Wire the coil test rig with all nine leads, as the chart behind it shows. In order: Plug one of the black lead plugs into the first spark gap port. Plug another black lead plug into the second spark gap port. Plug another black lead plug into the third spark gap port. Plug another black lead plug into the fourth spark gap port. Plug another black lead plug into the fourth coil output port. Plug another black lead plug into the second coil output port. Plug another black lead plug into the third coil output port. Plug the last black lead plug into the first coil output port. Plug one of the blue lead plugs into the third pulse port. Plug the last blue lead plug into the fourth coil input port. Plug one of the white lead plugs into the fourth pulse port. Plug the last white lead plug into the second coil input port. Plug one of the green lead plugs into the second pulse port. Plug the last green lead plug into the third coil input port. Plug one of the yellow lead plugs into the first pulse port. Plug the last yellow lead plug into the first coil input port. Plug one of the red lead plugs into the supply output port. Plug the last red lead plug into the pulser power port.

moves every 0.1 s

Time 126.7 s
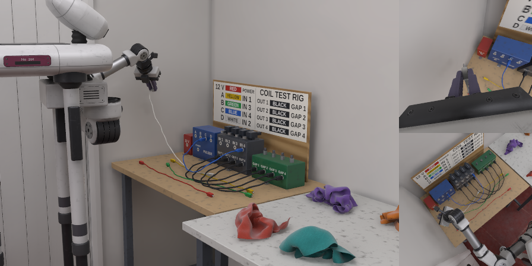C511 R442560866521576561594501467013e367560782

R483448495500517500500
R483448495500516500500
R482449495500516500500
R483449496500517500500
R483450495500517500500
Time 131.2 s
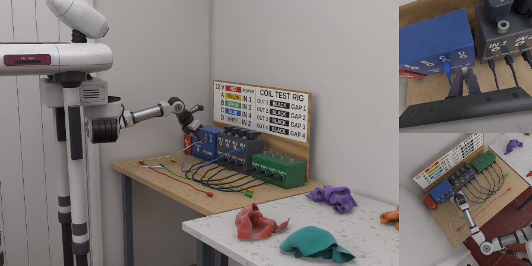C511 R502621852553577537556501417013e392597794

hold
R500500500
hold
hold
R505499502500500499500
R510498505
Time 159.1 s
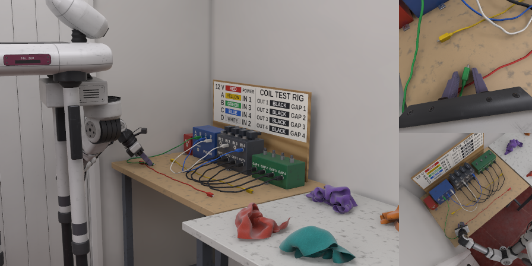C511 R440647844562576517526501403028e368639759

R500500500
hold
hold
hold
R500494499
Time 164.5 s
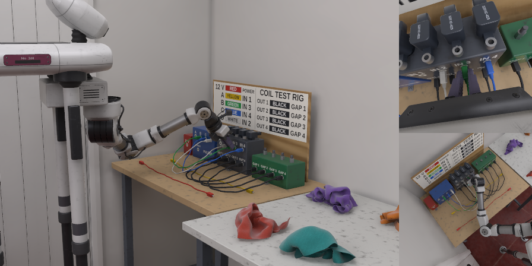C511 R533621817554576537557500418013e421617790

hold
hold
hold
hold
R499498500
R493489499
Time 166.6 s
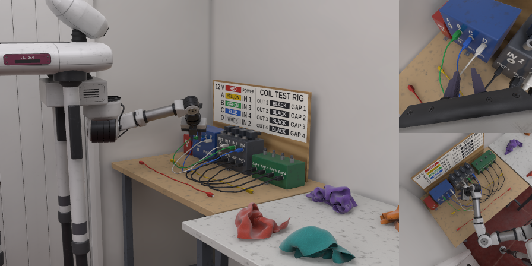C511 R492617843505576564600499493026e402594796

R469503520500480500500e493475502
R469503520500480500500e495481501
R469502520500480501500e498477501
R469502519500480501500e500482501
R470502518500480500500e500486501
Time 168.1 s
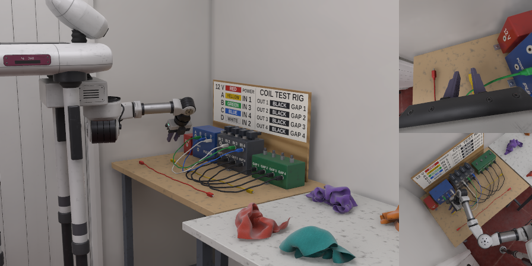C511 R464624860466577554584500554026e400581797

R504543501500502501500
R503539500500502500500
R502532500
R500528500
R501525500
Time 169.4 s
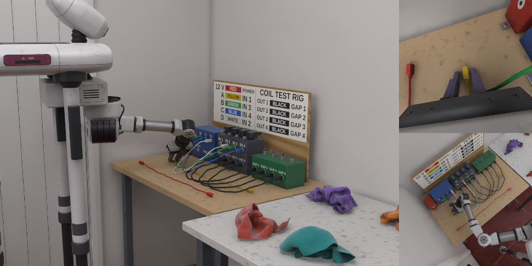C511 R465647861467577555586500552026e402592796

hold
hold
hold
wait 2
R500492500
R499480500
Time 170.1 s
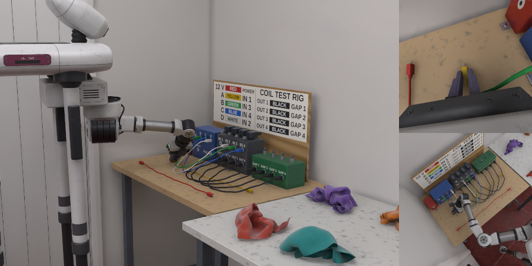C511 R465646861467577555586500552013e402592796

R496465501500504500500
R491454501500510500500
R486447503500515500500
R484445503500518500500
R483445503499518500500
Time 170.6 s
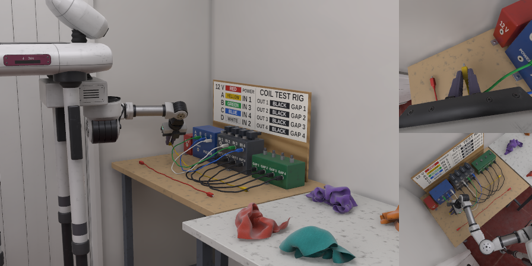C511 R461623861478576561594500535013e390579795

R483444503500517500500
R483444503500517500500
R483445502500517500500
R483445502499518500500
R483444502500518500500
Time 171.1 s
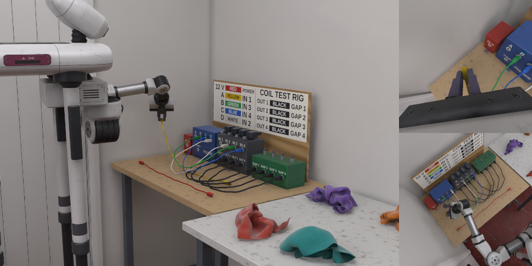C511 R452595862497576565600501504013e374567787

R483444502500518500500
R483444501500518500500
R483444501500518500500
R483444502500518500500
R483445502500518500500
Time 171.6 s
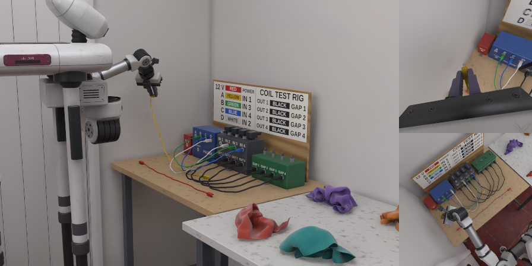C511 R443566862517576562596501472013e365558780

R483445501500518500500
R483445500500518500500
R483444500500518500500
R483444500500518500500
R483444500500518500500
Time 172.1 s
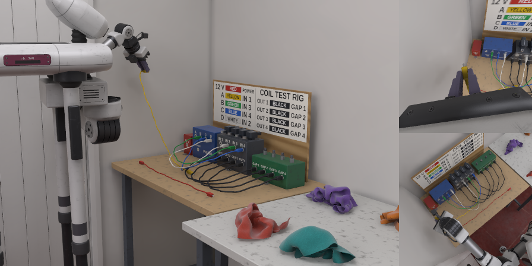C511 R434537862536576554582501443013e367550778

R485449500500516500500
R487458500501513500500e524483506
R492473500501509500500e521492508
R497489500
hold
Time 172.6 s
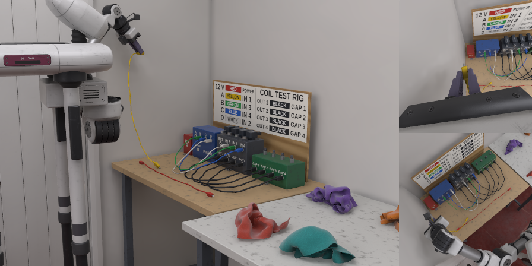C511 R429520862547576545569501428013e377542780

hold
hold
hold
hold
hold
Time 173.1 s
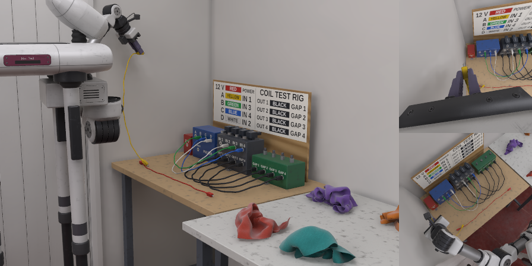C511 R429520861546576546569501428013e376542780

hold
R506512502500501500500
R513525504
R520539506499502500500
R524546507499503500500
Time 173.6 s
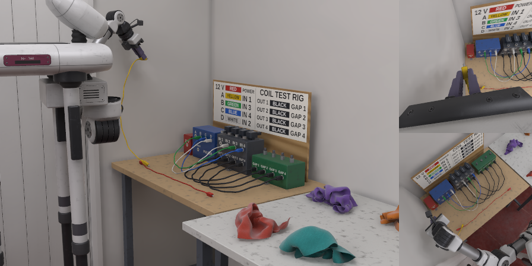C511 R434528863547576545568501427013e375548782

R526551507500503500500
R527552507500502500500
R527552507500502500500
R527552507500503500500
R527552507500503500500
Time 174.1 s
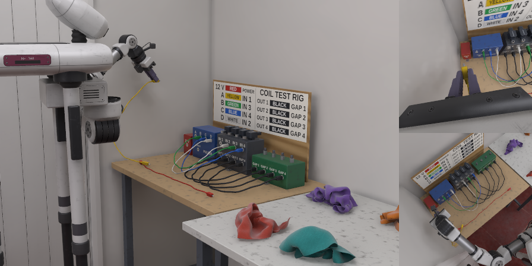C511 R447555867548576543565501424013e373565787

R527551506500503500500
R528551506e509533508
R527551507500502500500e510533507
R527552507500503500500e510529506
R527552507500503500500
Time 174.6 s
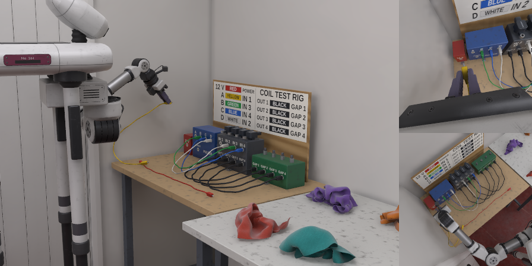C511 R461581871550577540562501421013e378580790

R527552507500502500500
R527551507500502500500
R527551507500502500500
R526550507500502499500
R524545508500502500500
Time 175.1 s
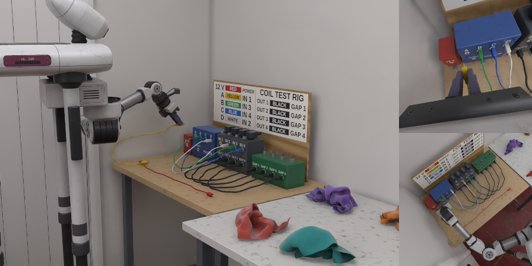C511 R475607875552577538559501419013e385593792

R521538508500502500500
R517529508501502500500
R513522507
R507511505
hold
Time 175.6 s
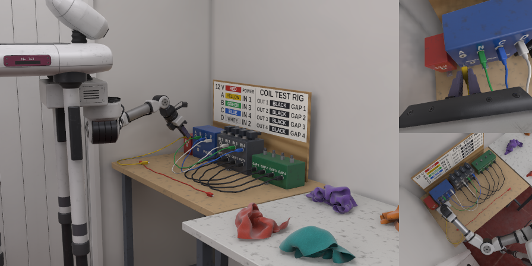C511 R483621879553576537556501417013e392599794

hold
hold
hold
R505499502
R510499505499500499500
R512499506
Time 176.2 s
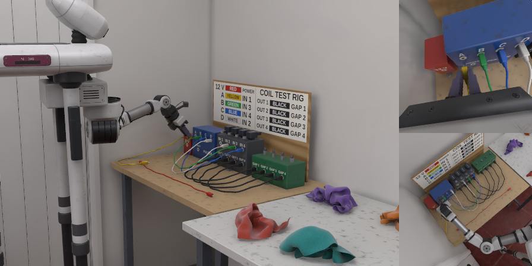C511 R484621880553576537556500417013e394598794

R510500506
R508499505
R507500505
R506500504
hold
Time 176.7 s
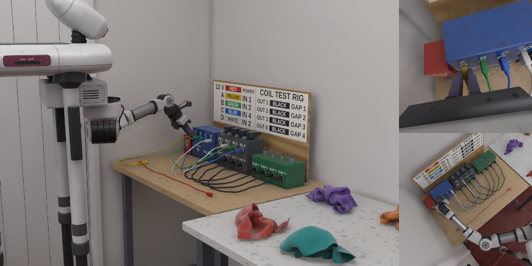C511 R488621882553577536556499417013e399596795

hold
R507501505
R510501507
R510501506
R506500504502499499500
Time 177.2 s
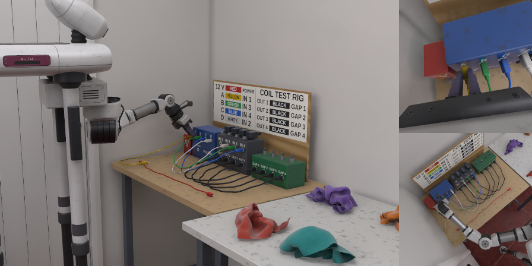C511 R489621883553577535556499417013e401596796

R503500502
R500500500
R499500499
hold
hold
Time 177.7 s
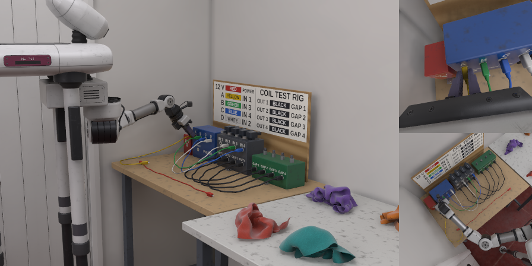C511 R489621883553576537557500418013e399597795

R500500500500500500513
hold
hold
hold
hold
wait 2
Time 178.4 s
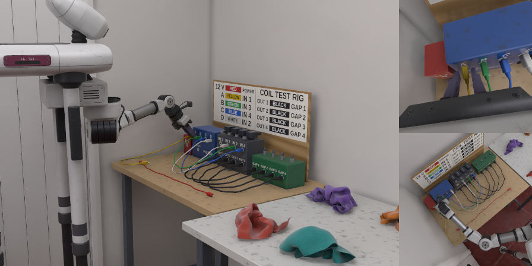C511 R489621882553576537557500418026e399597795

Re505509499
R501500499e511517499
Re512521497
Re512520497
R497495498500500500500e508514498
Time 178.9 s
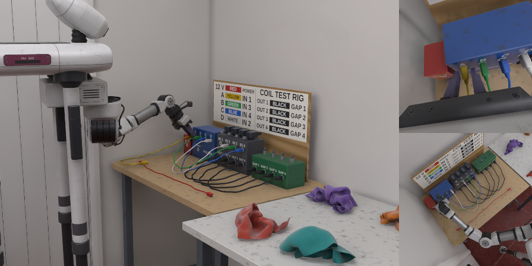C511 R489621882553576537557500418026e403604794

R491486494e498505499
R481482488500502500500e483502497
R469490479500504500500e471511492
R460503473500506500500
R456512469500508500500
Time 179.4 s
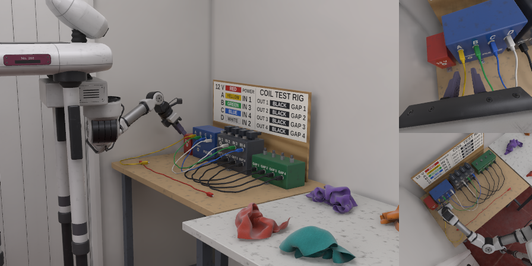C511 R475617873555576534552501415026e393610791

R455515468499508500500
R454516467499507500500
R455517468499507500500
R454517467499508500500
R454517467499508500500
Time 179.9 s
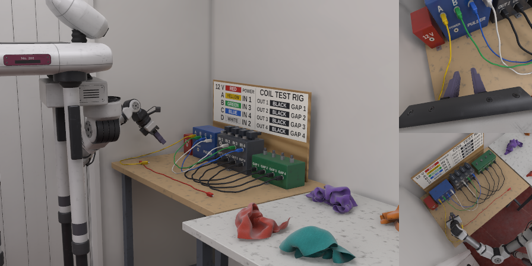C511 R451625856559576527541501409026e374623777

R454517467499507500500
R455517468499507500500
R455517468499508500500e481522466
R460515471500507500500e492525470
R469511477500506500500e503524478
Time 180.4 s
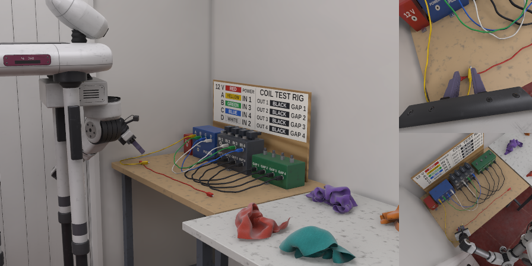C511 R429633841561576521530502405026e364636760

R481507485499504501500e507517487
R491504493
hold
hold
hold
hold
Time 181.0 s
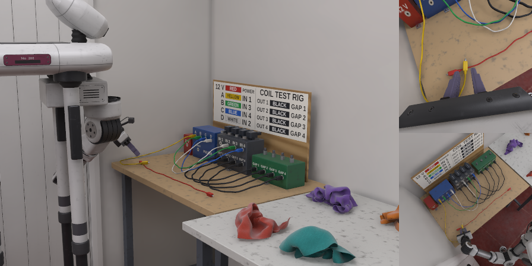C511 R426634838561577519528501404026e366640756

R509509504500501500500
R518517507500502499500
R520522507500503499500
R515520504
R509519502
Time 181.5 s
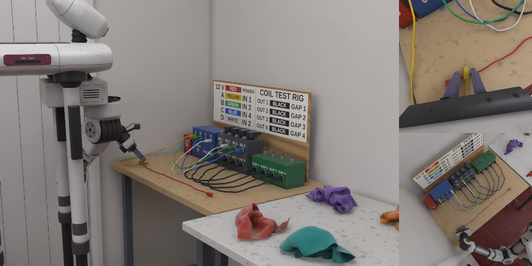C511 R433643841563576517525501403026e369642757

R505516502
R502511501
hold
R500501500
hold
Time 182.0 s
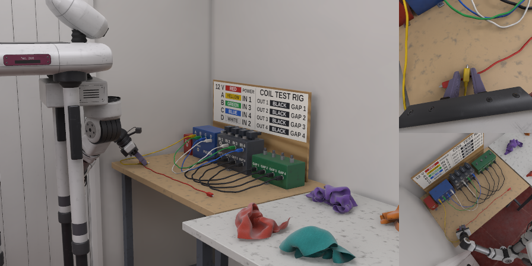C511 R434646841563576517525501403026e371644756

hold
hold
R499500500500500500474
hold
hold
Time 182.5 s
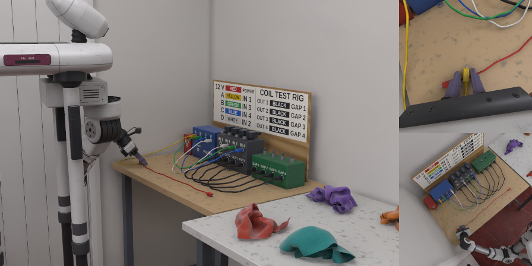C511 R434646841563576517525501403016e370644756

hold
hold
hold
R501498500
R501488500
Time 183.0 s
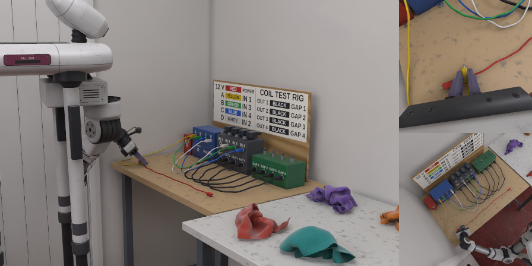C511 R434646841563576517525501403013e370644756

R503475499500499500500
R510461498500497500500
R519453497500496500500
R527451497500495500500
R533454497500495500500
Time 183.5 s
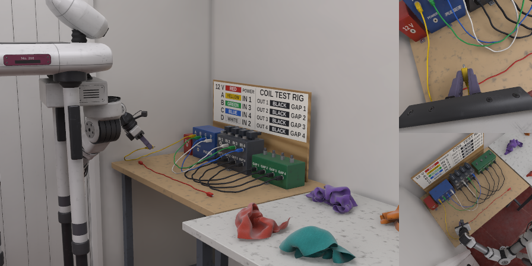C511 R442625840561576521531501405013e369636764

R540461496500494500500
R545470495500494500500
R551481494500494500500
R554489493500494499500
R556496493501494499500
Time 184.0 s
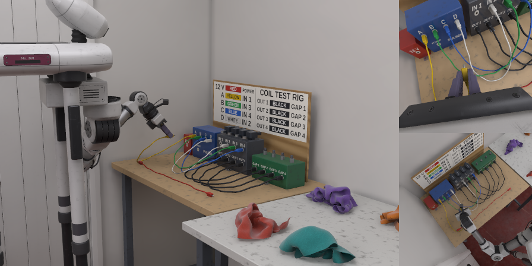C511 R467613837559576527541501409013e378627777

R556499493501494500500
R556500493500494500500
R556500493500494500500
R556502494500494500500
R555503494501494500500e539494512
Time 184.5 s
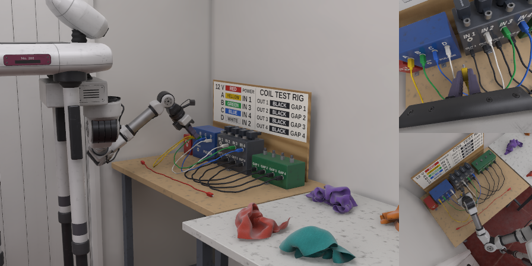C511 R496613834555577533550501414013e395622786

R549508497501494499500
R540512500501495499500
R527515505500496500500
R517515507500497500500
R508510505
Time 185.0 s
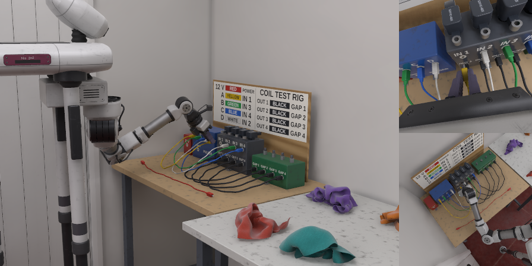C511 R512620836553576537557501418013e408621788

hold
hold
R499500500
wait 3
R504503503501500498500
R508505506502499497500
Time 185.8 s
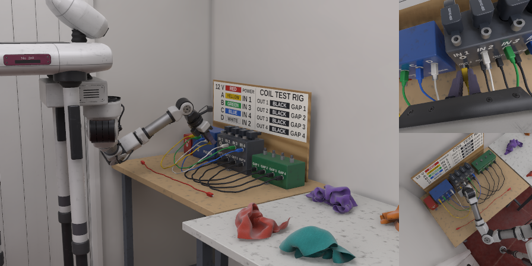C511 R513620836554575537557500418013e409622788

R509505506
R507502504
R506500504
R507500505
R507500505
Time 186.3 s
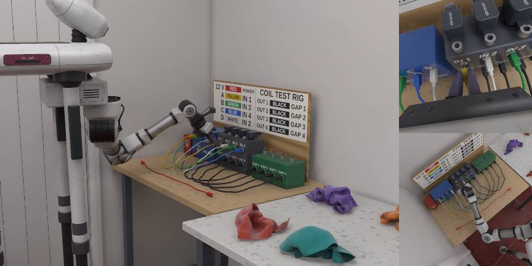C511 R517622839555574539557500418013e411622788

R507500504
hold
R506500504
hold
hold
R500500500
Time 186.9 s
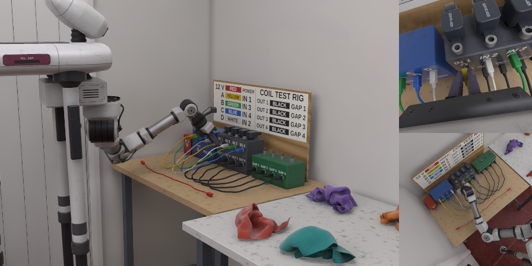C511 R517622839554575538557500418013e412621788

R494500496501500499500
R492501494496500505500
R493499496492500511500
R499499499494500510500
R503500502
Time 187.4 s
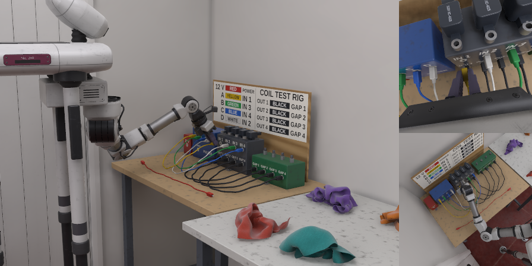C511 R515621838547582533557501418013e414617790

R505501503
R506499505
R507499505
R507500504
R505499503
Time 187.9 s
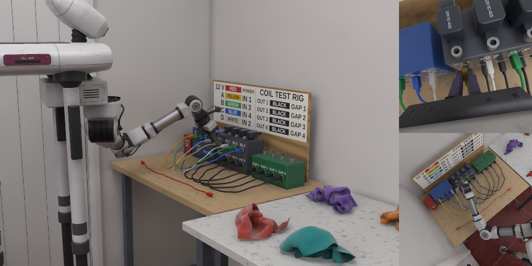C511 R518622839545583532557501418013e417615791

hold
hold
R506498504
R509498506
R508499506
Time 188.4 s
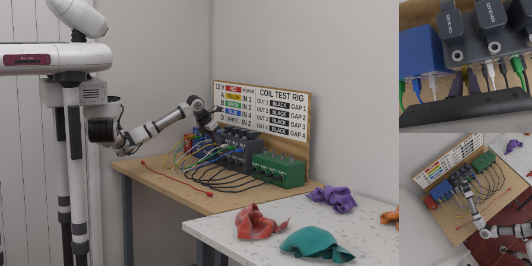C511 R519622840545584532557501418013e418614791

hold
R501498501501499498500
R498498499
hold
R498498499
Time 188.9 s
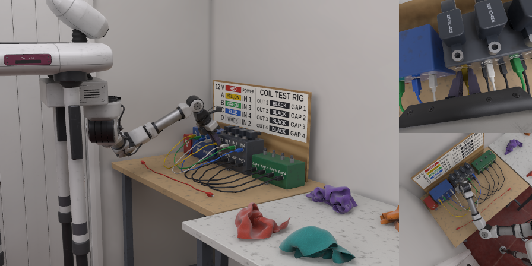C511 R519622840546583533558500418013e417615791

hold
hold
R498498499500500500513
hold
hold
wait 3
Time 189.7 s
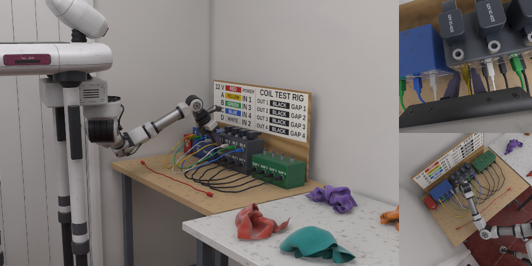C511 R518621840546583533558500418026e417614791

R497495499
R490484497
R480481497501496500500
R471488499501489500500
R466499502501483500500
